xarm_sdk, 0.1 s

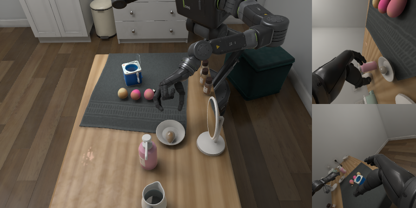R 481 -148 319, 27 89 -36, 96 -29 0, 96, tips 15 -12 123, 21 106 124, 4 106 125, -13 107 122, -28 104 102. L 721 386 125, 52 53 -67, -72 70 0, 49, tips 15 -15 124, 24 -79 125, 6 -79 125, -10 -40 66, -22 -39 59. Camera 1149 762 751, -47 -50 -73, -71 70 -2
right.set_servo_cartesian([480.5, -148.4, 319.4, 179.5, -68.7, 73.8])
right.set_gripper_position(850)
right.move_thumb(14.9, -12.0, 123.1)
right.move_index(21.1, 105.6, 124.2)
right.move_middle(3.9, 106.3, 125.3)
right.move_ring(-12.6, 106.7, 121.6)
right.move_little(-28.2, 104.3, 102.2)
left.set_servo_cartesian([721.3, 386.3, 124.6, -179.8, 47.8, -133.9])
left.set_gripper_position(437)
left.move_thumb(14.7, -14.7, 124.4)
left.move_index(23.6, -78.8, 125.2)
left.move_middle(5.9, -79.4, 124.8)
left.move_ring(-9.5, -39.8, 66.1)
left.move_little(-21.6, -39.0, 59.2)

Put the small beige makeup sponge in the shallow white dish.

right.set_servo_cartesian([481.0, -148.3, 319.2, 179.4, -68.8, 73.9])
left.set_servo_cartesian([714.0, 378.7, 147.6, -179.9, 47.6, -133.9])
left.set_gripper_position(443)
left.move_thumb(14.8, -14.2, 124.4)
left.move_index(23.6, -79.1, 125.3)
left.move_middle(5.9, -79.6, 124.8)
left.move_ring(-9.6, -39.8, 66.1)
left.move_little(-21.4, -39.0, 59.1)
